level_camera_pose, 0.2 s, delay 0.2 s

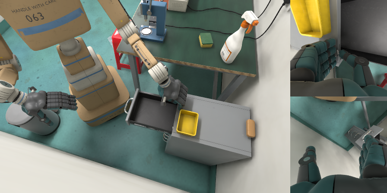R -499 743 313, 47 88 -1, 77 -41 49, 156, tips 0 -96 181, 43 93 184, 14 93 184, -14 93 184, -43 93 184. L 148 815 405, 44 89 -13, -85 46 25, 8, tips 0 13 179, 43 -20 183, 14 -20 183, -14 -20 183, -43 -20 183. Camera 1448, -5 88 47, 100 5 0
R375686328547588499577459549156t500500500i500500500m500500500r500500500l500500500 L537704351544589487415546525008t500500500i500500500m500500500r500500500l500500500

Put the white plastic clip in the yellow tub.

L537703351540591487413542525000t500494498i500502500m500502500r500502500l500502500
